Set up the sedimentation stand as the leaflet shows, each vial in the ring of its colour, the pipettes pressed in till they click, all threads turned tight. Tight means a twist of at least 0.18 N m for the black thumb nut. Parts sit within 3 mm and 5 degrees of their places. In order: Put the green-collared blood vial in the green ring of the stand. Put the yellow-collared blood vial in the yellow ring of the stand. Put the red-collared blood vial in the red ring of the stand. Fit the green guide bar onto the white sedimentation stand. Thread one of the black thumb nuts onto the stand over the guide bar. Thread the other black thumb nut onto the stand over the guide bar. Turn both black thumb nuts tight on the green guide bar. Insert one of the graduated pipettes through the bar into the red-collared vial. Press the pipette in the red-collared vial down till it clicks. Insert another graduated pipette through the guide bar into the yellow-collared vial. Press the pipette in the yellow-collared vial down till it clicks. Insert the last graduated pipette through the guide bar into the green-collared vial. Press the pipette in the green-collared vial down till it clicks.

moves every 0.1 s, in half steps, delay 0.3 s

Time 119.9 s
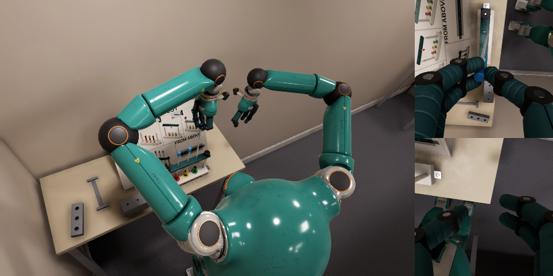C552 R561696426500600500575500566034t500474645i512525647m488525646e636641418 L517668391498600504548505412000t500508645i512492646m488490647e461629343

hold
L498500500496500500500
L498500500492500501500
L500500500490500501500
L500500500490500501500
L500500500492500501500
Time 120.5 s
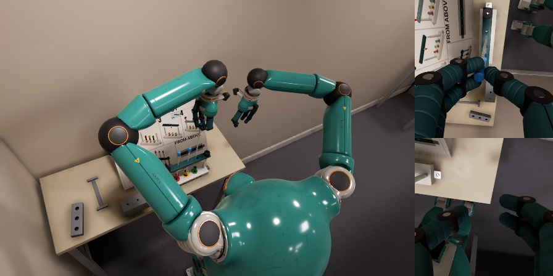C552 R561696426500600500575500566034t500474645i512525647m488525646e636641418 L516668391496600503548505412000t500508645i512492646m488490647e462629344

hold
hold
L500500500506500502500
L500500500510500501500
L500500500510500501500
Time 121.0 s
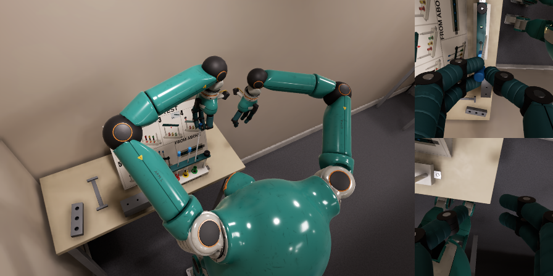C552 R561696426500600500575500566034t500474645i512525647m488525646e636641418 L517668391496600497548499412000t500508645i512492646m488490647e463629346

L500500500510500499500
hold
hold
hold
L502500500498500504500
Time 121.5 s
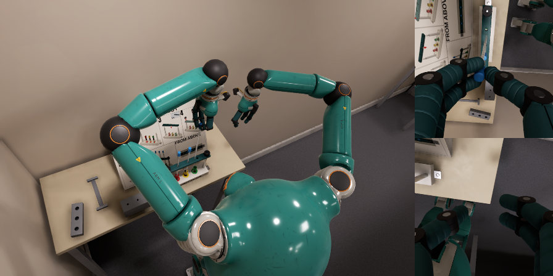C552 R561696426500600500575500566034t500474645i512525647m488525646e636641418 L516668391495600505548507412000t500508645i512492646m488490647e461628343

L502500500496500506500
L502500500497500508500
L500500500497500508500
hold
hold
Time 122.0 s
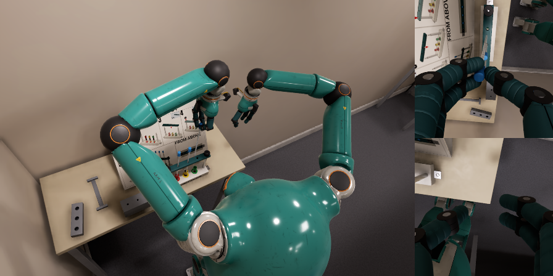C552 R561696426500600500575500566034t500474645i512525647m488525646e636641418 L517668391492600504548507412000t500508645i512492646m488490647e463628345

L506500502502500498500
L510500505504500494500
L513500507503500492500
L513500507501500492500
L508504505
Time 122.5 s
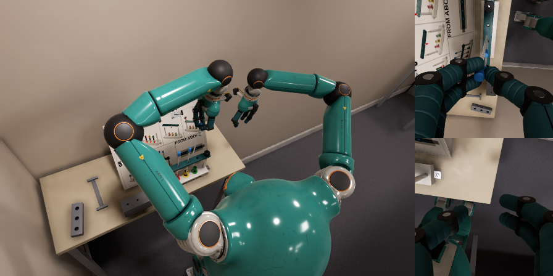C552 R561696426500600500575500566034t500474645i512525647m488525646e636641418 L517668392491600503547507412000t500508645i512492646m488490647e464628346

L502506502
L500512500
L500518500
L500520500e496500496
L498514500e496500496
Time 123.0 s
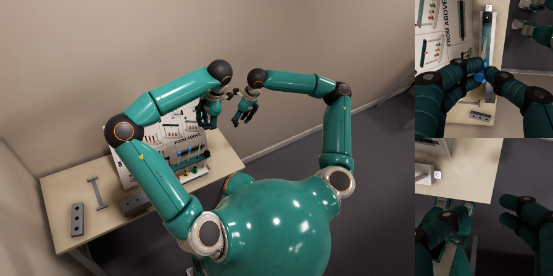C552 R561696426500600500575500566034t500474645i512525647m488525646e636641418 L520669393495600504548506412000t500508645i512492646m488490647e464629346

L500508500
hold
hold
hold
L500518500
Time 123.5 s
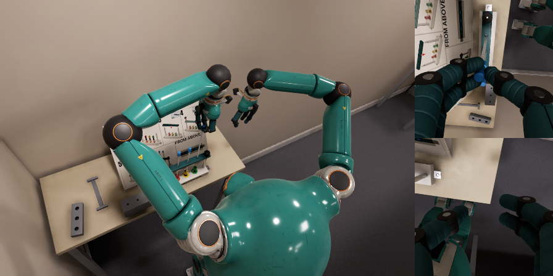C552 R561696426500600500575500566034t500474645i512525647m488525646e636641418 L520673393495600504548506412000t500508645i512492646m488490647e463629346

L500538500
L498558500
L498566500
L500564500
L500552500e494516504
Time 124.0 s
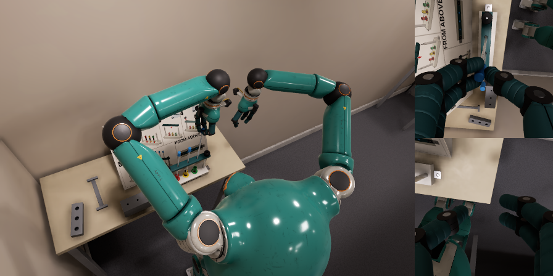C552 R561696426500600500575500566034t500474645i512525647m488525646e636641418 L520680393495600504547506412000t500508645i512492646m488490647e462632347

L500550500
L500550500
L500546500
L500536500
L500520500
